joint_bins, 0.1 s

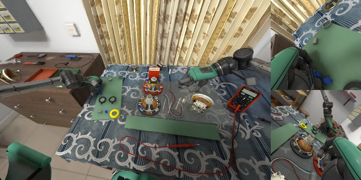R joints 89 38 -84 71 138 -73 -86, 543 -75 106, -9 33 -94, -26 90 34, 22, tips 17 21 106, 17 73 108, 6 44 74, -10 40 66, -22 39 59. L joints 112 88 -124 112 48 -37 51, 507 404 17, 6 0 -100, -100 -8 -6, 11, tips 17 -28 106, 18 -65 108, 6 -44 74, -10 -40 66, -21 -39 60. Torso joints 180. Base. Head 18 36. Camera 172 27 473, 63 25 -73, 30 -95 -6

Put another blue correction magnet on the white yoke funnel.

128 128 128 128 128 128 128 59 128 128 128 128 128 128 128 128 128 128 128 128 128 128 128 128 128 128 128 128 128 128 31 128 128 128 128 128 128 128 128 128 128 128 128 128 128 128 128 128 128 128 128 128
